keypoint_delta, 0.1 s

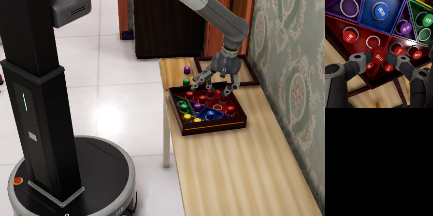R 224 1029 1487, -14 99 5, -94 -15 29, 23, tips 0 -24 176, 30 98 176, 0 22 178, -30 103 174. Base. Camera 1814, 0 60 80, 100 0 0

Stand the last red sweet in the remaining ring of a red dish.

R503508496487498503515503492t500510497i500500500m500485495r500506496 B500500500
